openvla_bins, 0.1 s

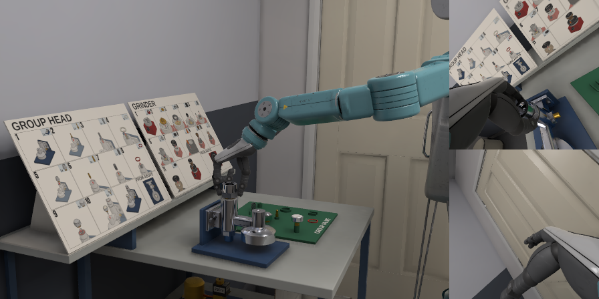R 792 -235 1945, -94 -6 33, 32 -48 82, 96, tips 15 -12 123, 21 106 124, 4 106 125. L 13 102 1260, 0 98 18, 98 4 -18, 20, tips 16 -23 124, 15 -73 126, 6 -44 68. Base. Camera 485, 1 -98 -19

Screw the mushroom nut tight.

128 128 128 128 128 128 255 128 128 128 128 128 128 128 128 128 128 128 128 127 154 134 14 128 128 128 128 129 128 128 128 126 128 128 128
